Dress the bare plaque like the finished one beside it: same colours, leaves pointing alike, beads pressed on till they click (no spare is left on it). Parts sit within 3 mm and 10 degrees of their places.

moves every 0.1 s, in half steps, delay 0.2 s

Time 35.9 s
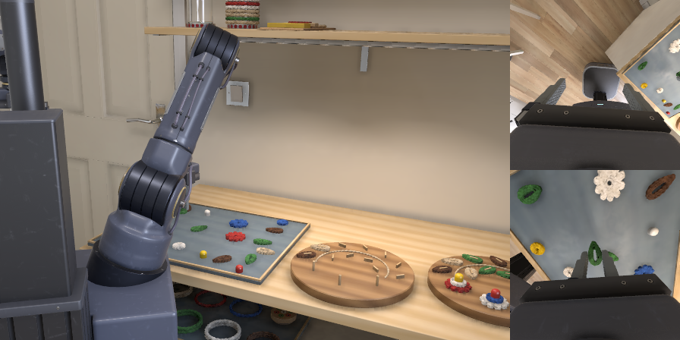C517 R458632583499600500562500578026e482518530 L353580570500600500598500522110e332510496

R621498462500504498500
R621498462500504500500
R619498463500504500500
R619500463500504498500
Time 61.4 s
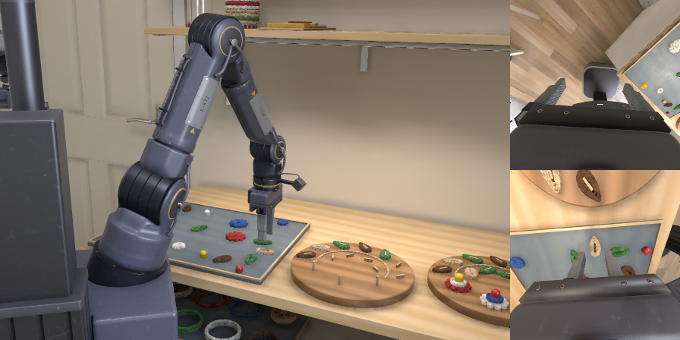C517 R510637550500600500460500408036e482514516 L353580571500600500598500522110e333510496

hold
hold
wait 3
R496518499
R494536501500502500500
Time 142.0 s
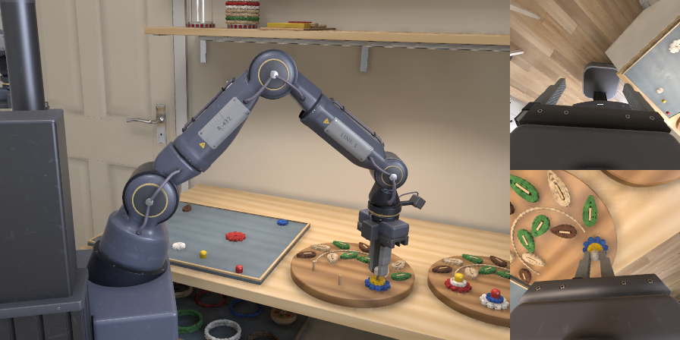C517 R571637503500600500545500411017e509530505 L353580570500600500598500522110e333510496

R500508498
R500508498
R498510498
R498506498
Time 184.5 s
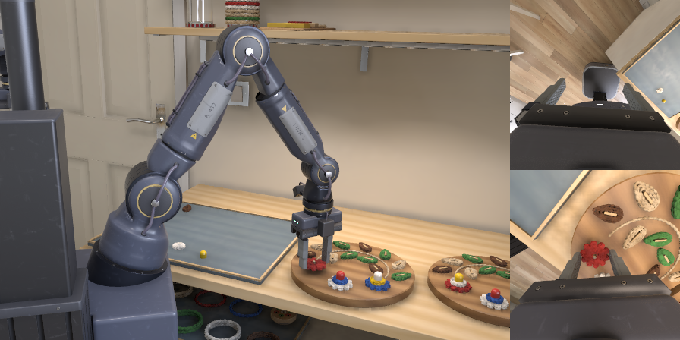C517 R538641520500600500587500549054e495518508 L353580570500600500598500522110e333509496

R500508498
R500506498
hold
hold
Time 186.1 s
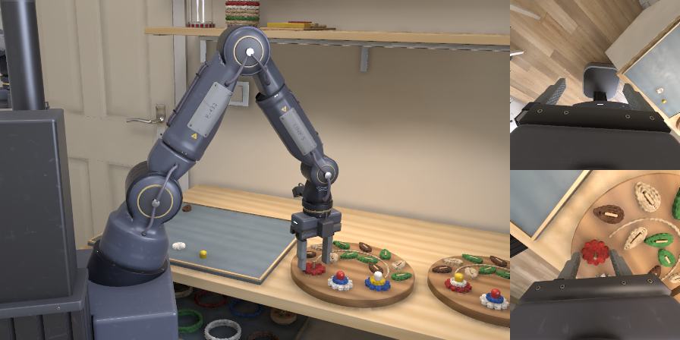C517 R537640521500600500587500549058e493518507 L353580570500600500598500522110e333509496

R396480543
R390494546
R389498548
R388498546500502500500
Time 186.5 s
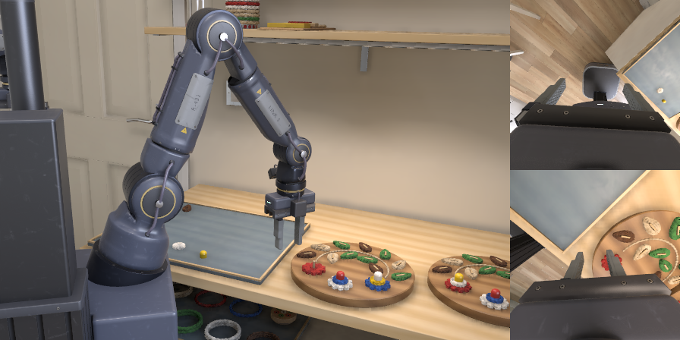C517 R517632529500600500588500548042e477509503 L353580570500600500598500522110e333509496

R388498546
R390500546
R389500548500502502500
R390500546
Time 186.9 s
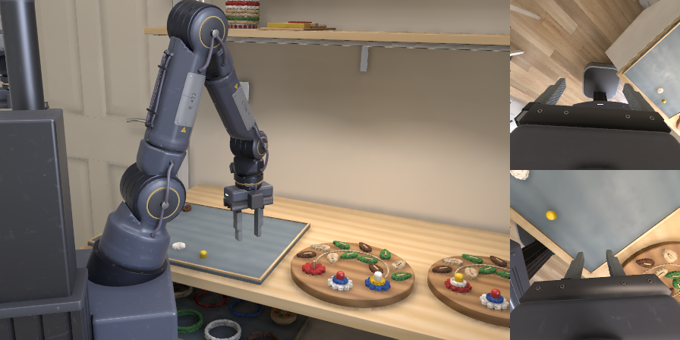C517 R493632539501600500588500548042e473508500 L353580570500600500598500522110e333509496

R392500545
R394502545502504502500
R402508542e553530562
R421518534
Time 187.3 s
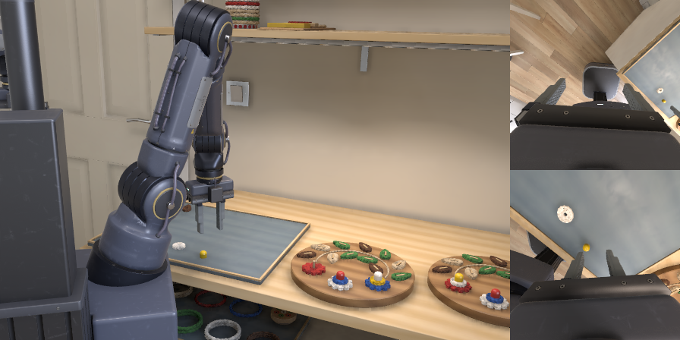C517 R472632548501600500588500547042e477509503 L353580570500600500598500522110e333509496

R443528524
R470528511
R490524502
R500514498
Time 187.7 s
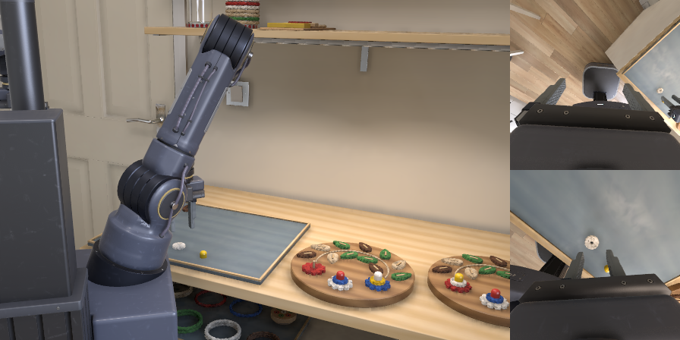C517 R454636556500600500589500546042e488518520 L353580571500600500598500522110e333509496

hold
hold
hold
hold
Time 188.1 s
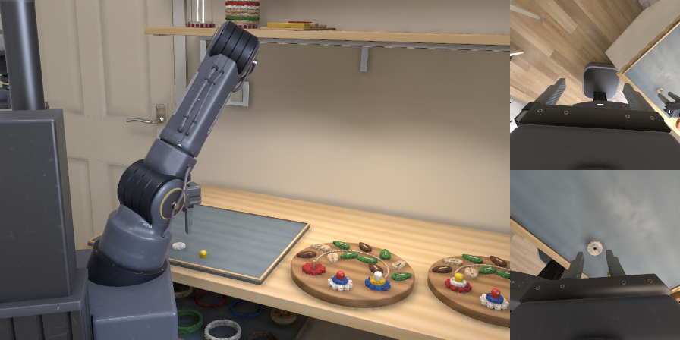C517 R454639556500600500589500546042e489519522 L353580570500600500598500522110e333509496

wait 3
R500518498
R500536498
R500538498
R500528498
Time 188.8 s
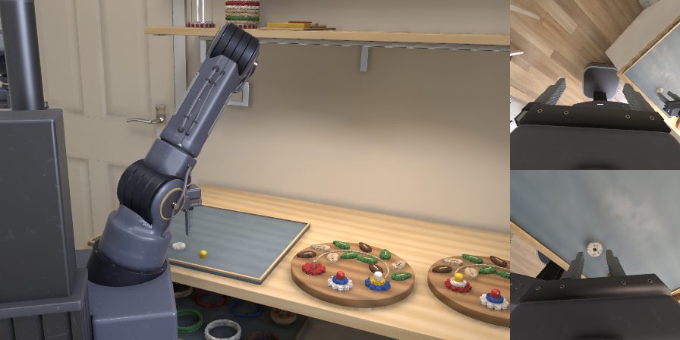C517 R454643556500600500589500546042e491522527 L353580570500600500598500522110e333509496

R498516498500500500500
R500506498500500500485
hold
hold
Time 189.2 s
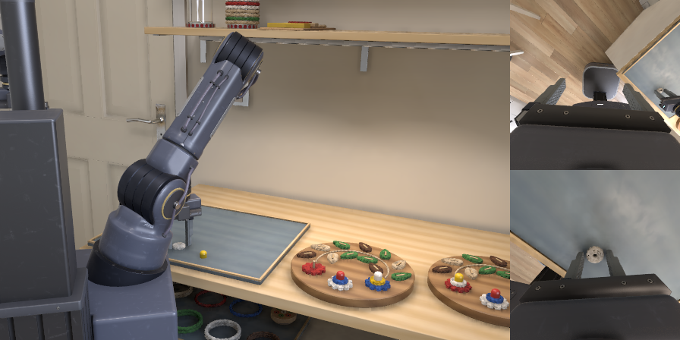C517 R454647556500600500589500546042e492525531 L353580570500600500598500522110e333509496

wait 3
R500498498500500500492
hold
hold
R500480498
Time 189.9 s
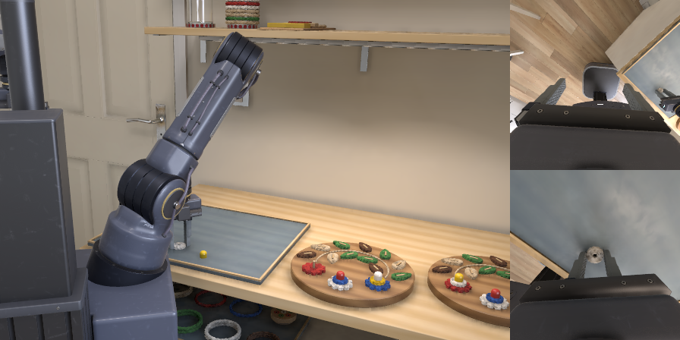C517 R454647556500600500589500546033e492524531 L353580570500600500598500522110e333509496

R504460497
R524438488
R550428475
R579446462
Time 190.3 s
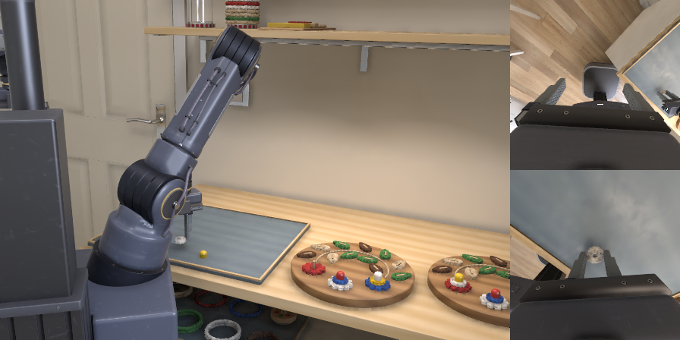C517 R455641556500600500589500546033e491521527 L353580571500600500598500522110e333509496

R598472454
R605490453
R611496450
R611498448
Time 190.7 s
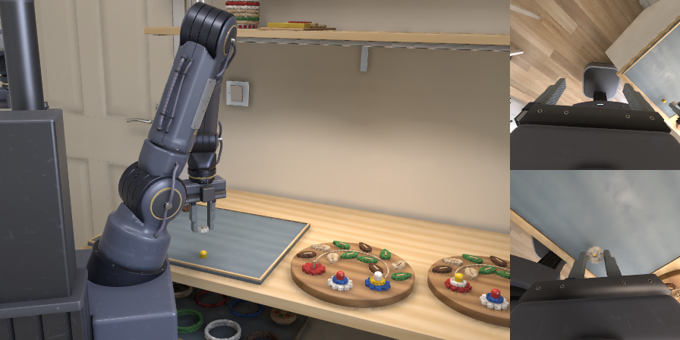C517 R473632548499600500589500545033e478510504 L353580570500600500598500522110e333509496

R613500448
R611500448
R613500448
R613500448
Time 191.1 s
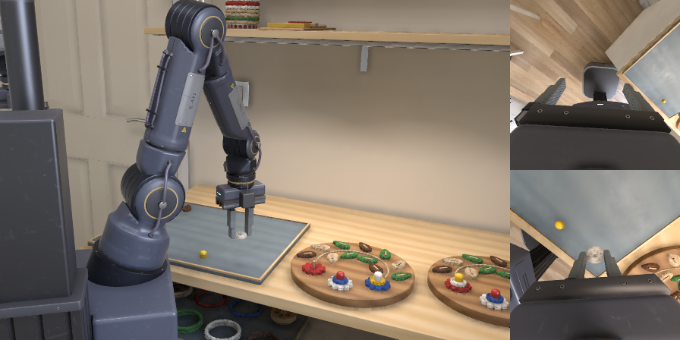C517 R500632537499600501589500545033e473508501 L353580570500600500598500522110e333509496

R609500448
R607500449
R602502454
R583508461
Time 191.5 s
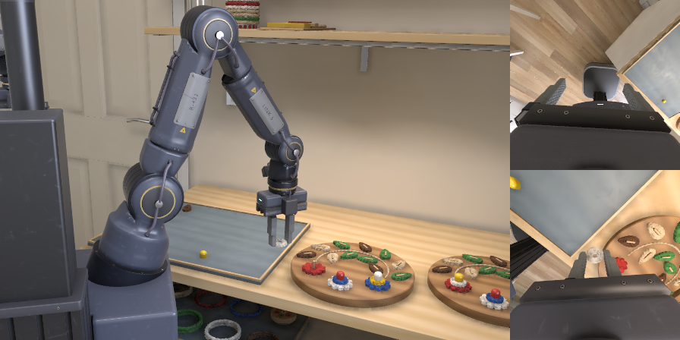C517 R524632526499600500589500545033e481511504 L353580570500600500598500522110e333509496

R560514471
R534518484
R509520494e522512496
R500512498
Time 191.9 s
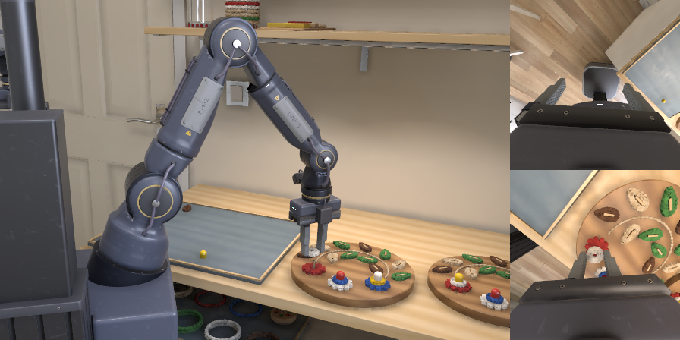C517 R538635520499600500589501546033e490515507 L353580570500600500598500522110e333509496

hold
R498498500
hold
hold
hold
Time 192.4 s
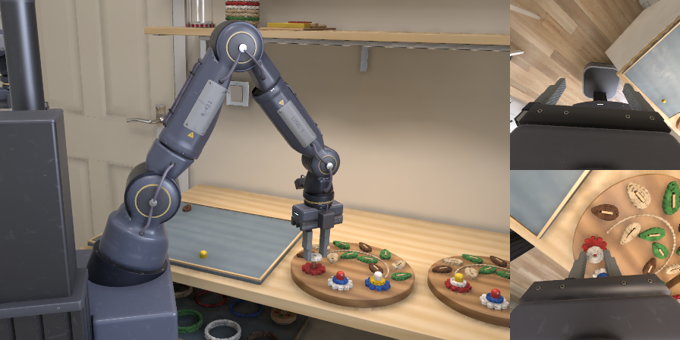C517 R538636520500600500589500546033e491516506 L353580570500600500598500522110e333509496

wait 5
R498500498
R498504498
R498508500
R498508500
R498508498
R497510496
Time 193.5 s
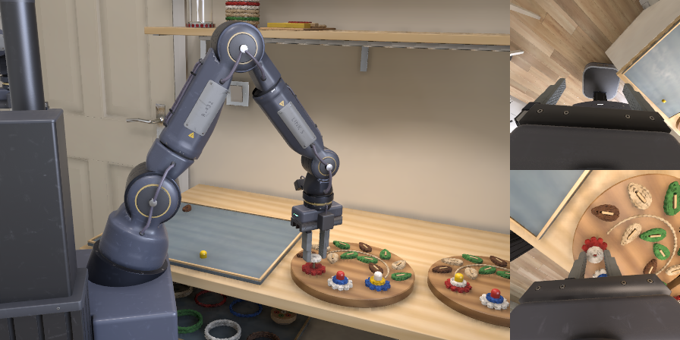C517 R538638520500600500589500546033e492517506 L353580570500600500598500522110e333509496

R498512498
R500510500
R500510500
R500510500
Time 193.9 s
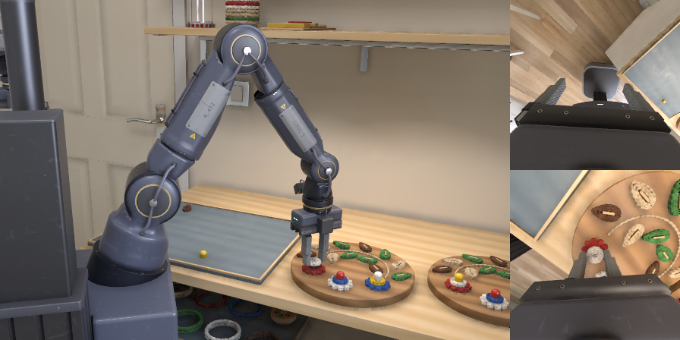C517 R537640520500600500589500546033e494518506 L353580570500600500598500522110e333509496

R498506498
R498502498
hold
hold
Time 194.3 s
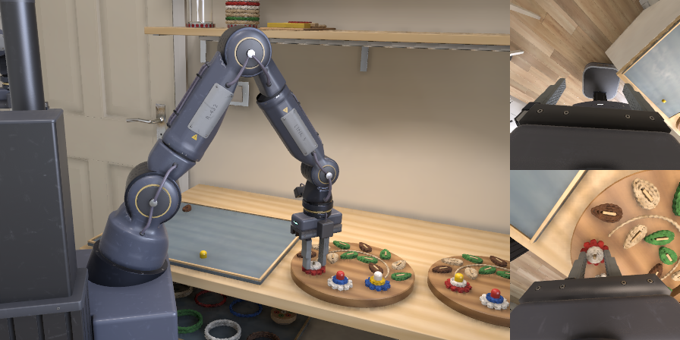C517 R538642520500600500589500546033e495519507 L353580570500600500598500522110e333509496

R500500498500500500510
R500500498500500500504
hold
hold
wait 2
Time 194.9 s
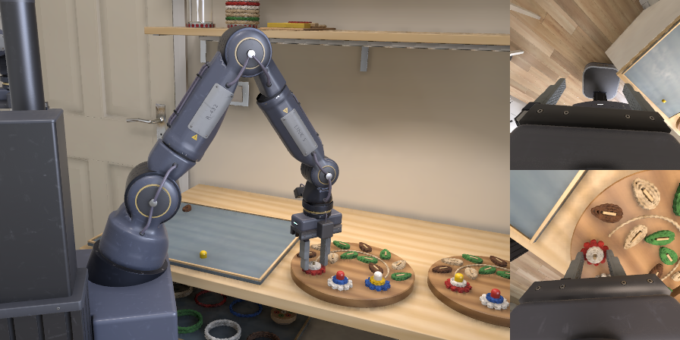C517 R538642520500600500589500546043e495519507 L353580570500600500598500522110e333509496

R498488498
R496468501
R475454506
R436452519
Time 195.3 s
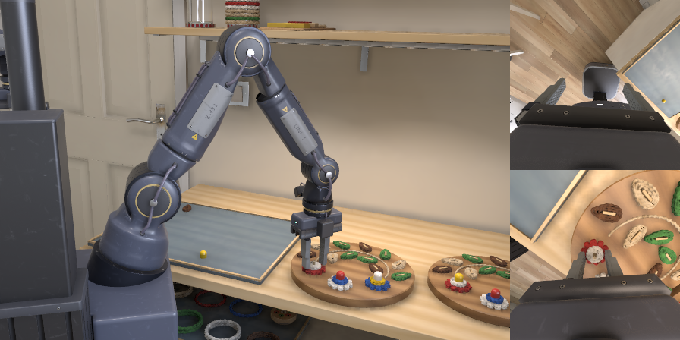C517 R537639520500600500589500546037e493517506 L353580570500600500598500522110e333509496

R406462529500500500490
R390480535
R383494539
R383498539
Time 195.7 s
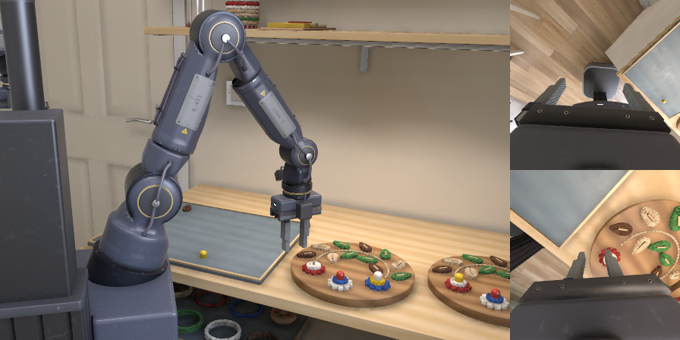C517 R519632526500600500589500546037e479510504 L353580570500600500598500522110e333509496

R383498537
R383500537
R383502539
R389502538
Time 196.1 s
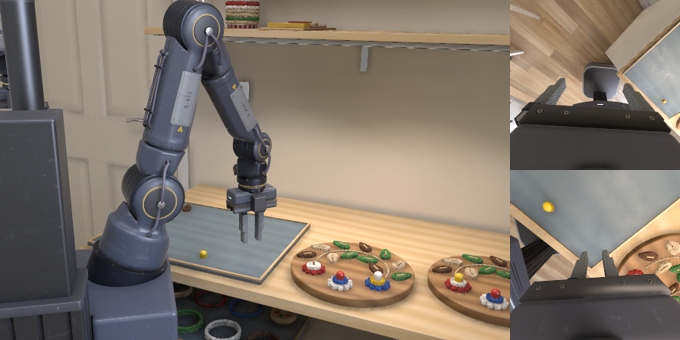C517 R494632535500600500589500546027e470507499 L353580570500600500598500522110e333509496

R400510532
R425522523
R452530517
R481528507
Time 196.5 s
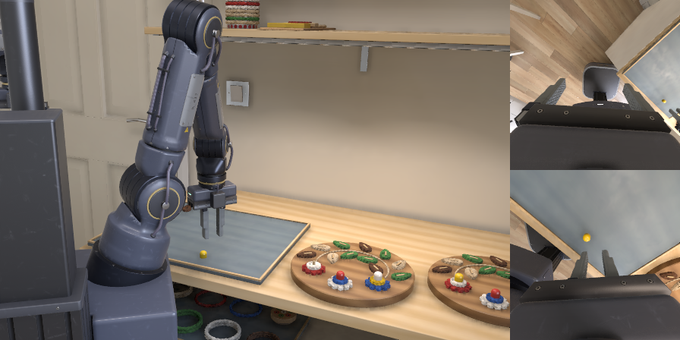C517 R473634541501600500589500546027e474509501 L353580570500600500598500522110e333509496

R496520501
R500510498
hold
hold
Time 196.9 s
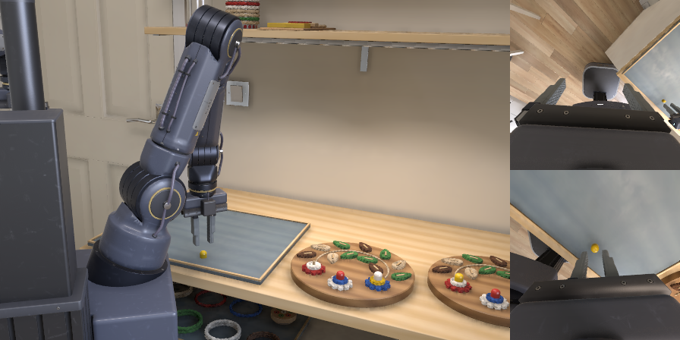C517 R471639542500600500589500546027e481511506 L353580571500600500598500522110e333509496

R500498498
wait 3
R500518498
R500534498e555530533
R500536498
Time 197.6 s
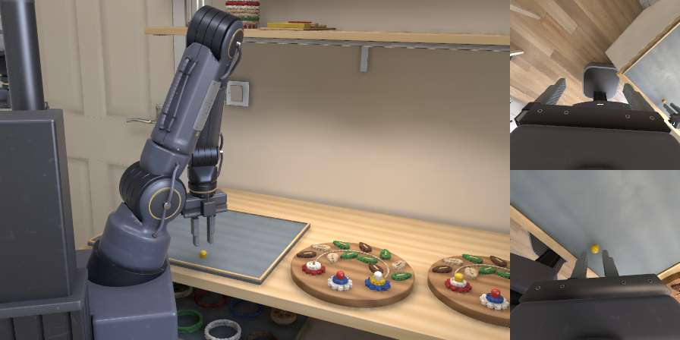C517 R471640542500600500589500546027e483512508 L353580570500600500598500522110e333509496

R500528498
R498516498
R500506498500500500485
hold
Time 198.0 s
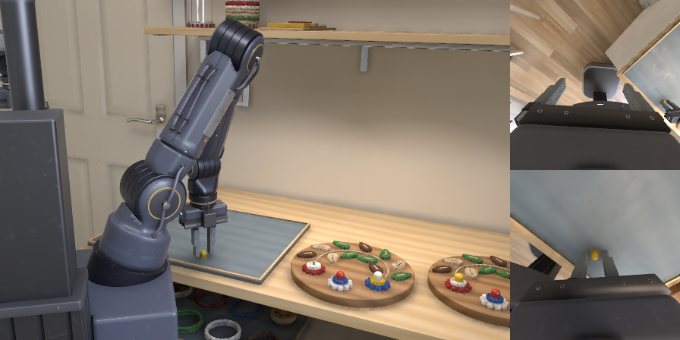C517 R471646543500600500589500546027e491517513 L353580571500600500598500522110e333509496

hold
hold
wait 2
R500478498500500500493
R505458495500500500504
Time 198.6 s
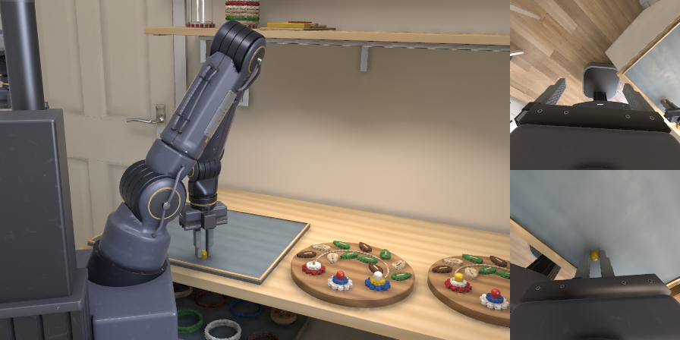C517 R471647543500600500589500546017e492518514 L353580571500600500598500522110e333509496

R522446488
R542442483
R561448479
R586466471
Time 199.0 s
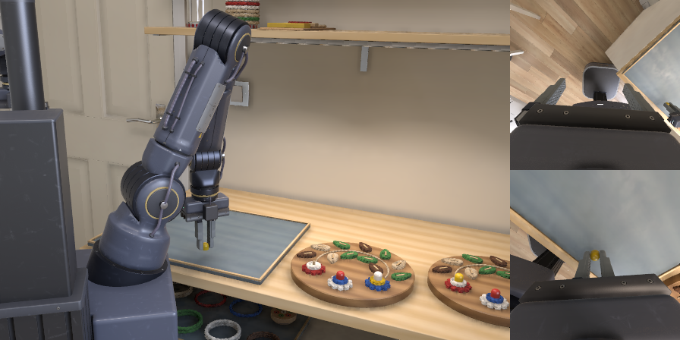C517 R474638541500600500589500545017e476509503 L353580570500600500598500522110e333509496

R609484463
R620494457
R620500455
R622500454
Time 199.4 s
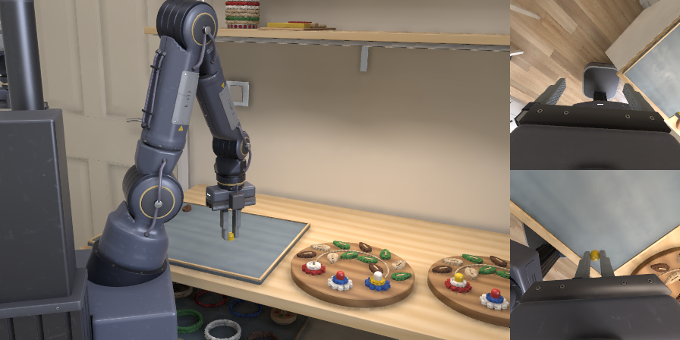C517 R491632536499600500589501545017e469507500 L353580570500600500598500522110e333509496

R620500457
R618502457
R605504461
R588506466
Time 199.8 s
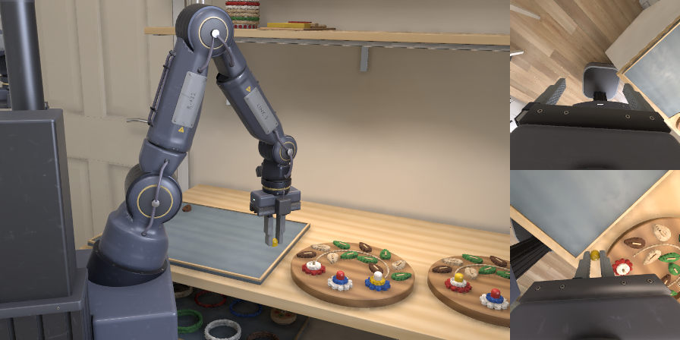C517 R517631527499600500589501545017e478510503 L353580570500600500598500522110e333509496

R563512477
R530520489
R507520495
R498510498
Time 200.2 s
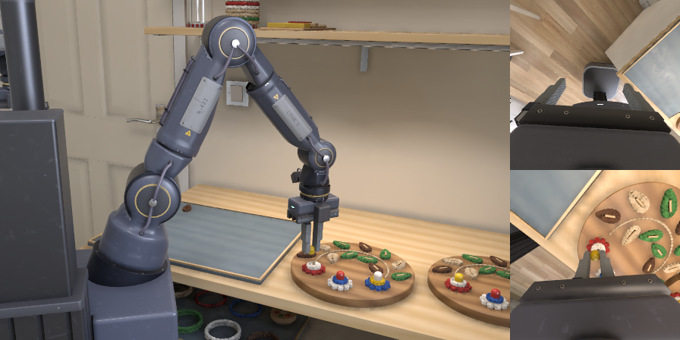C517 R537634521499600500589501546017e490516505 L353580570500600500598500522110e333509496

hold
hold
hold
hold
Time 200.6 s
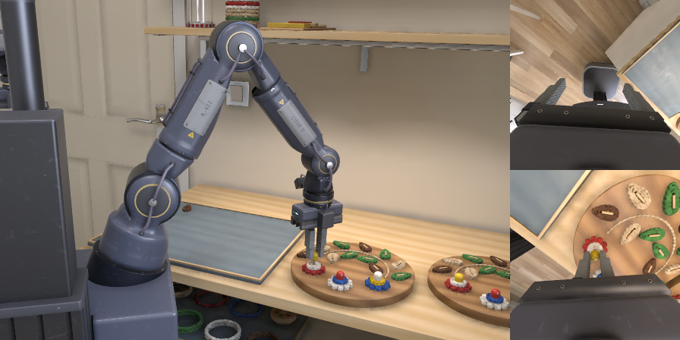C517 R537636520500600500589501546017e491516506 L353580570500600500598500522110e333509496

R500498498
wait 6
R498500498
R498502498
R498506500
R500508500
R500508498
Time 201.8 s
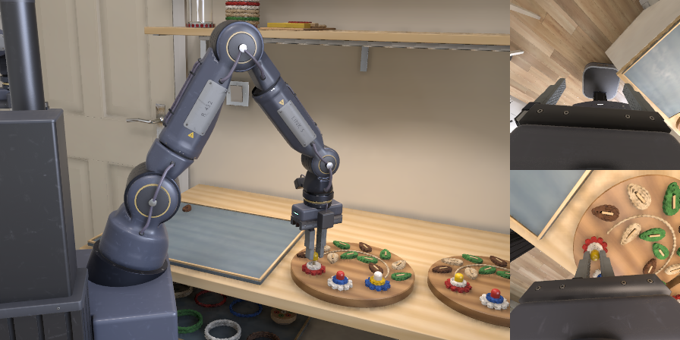C517 R537636520500600500589501546017e491516506 L353580570500600500598500522110e333509496

R500508498
R500510498
R500512498
R500508498
